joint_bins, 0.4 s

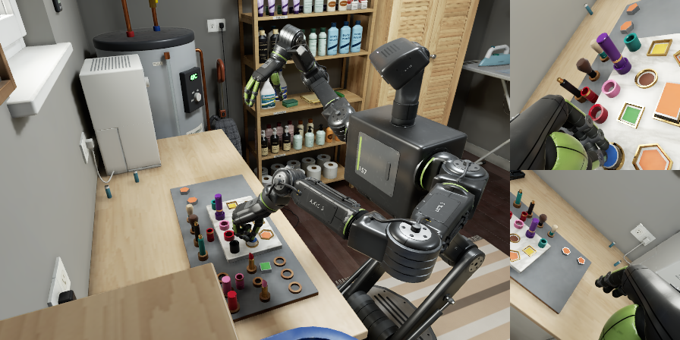R joints 52 108 4 120 114 -97 29, 287 -381 295, 0 -1 -100, 100 0 0, 96, tips 15 -12 123, 21 106 124, 4 106 125, -13 107 122, -28 104 102. L joints 94 27 -88 103 68 -62 42, 518 -19 57, 3 -1 -100, -76 65 -3, 0, tips 14 -40 125, 23 -50 125, 6 -50 124, -10 -40 66, -21 -39 59. Torso joints 343. Camera 786 659 674, -34 -80 -49, -91 41 -3

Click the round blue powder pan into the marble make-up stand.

124 128 129 127 127 130 127 255 128 128 128 128 128 128 128 128 128 128 128 128 128 128 128 124 127 127 125 125 130 127 0 129 120 124 127 132 126 127 132 126 128 128 126 129 128 125 128
